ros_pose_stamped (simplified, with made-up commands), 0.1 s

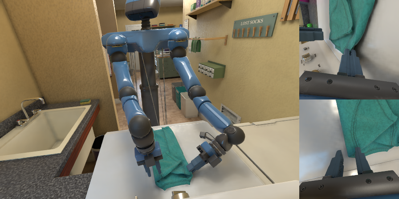R 721 -77 992, 0 15 -99, -3 99 15, 31. L 718 80 967, 9 -82 -57, 1 57 -82, 3. Base. Camera 1113 -103 1478, -91 7 -40, 11 99 -7
right_pose: {position: {x: 0.7215, y: -0.0769, z: 0.9921}, orientation: {x: -0.014, y: 0.997, z: 0.078, w: 0.001}}
right_gripper: {position: 0.0307}
left_pose: {position: {x: 0.7175, y: 0.0798, z: 0.9668}, orientation: {x: -0.016, y: 0.886, z: -0.461, w: 0.044}}
left_gripper: {position: 0.0025}
base: {forward: 0.0000, left: 0.0000, turn_left: 0.000}

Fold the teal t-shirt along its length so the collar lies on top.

right_pose: {position: {x: 0.7210, y: -0.0765, z: 0.9911}, orientation: {x: -0.013, y: 0.997, z: 0.078, w: -0.001}}
left_pose: {position: {x: 0.7175, y: 0.0798, z: 0.9669}, orientation: {x: -0.016, y: 0.886, z: -0.462, w: 0.044}}
left_gripper: {position: 0.0004}
base: {forward: -0.0001, left: 0.0000, turn_left: 0.000}
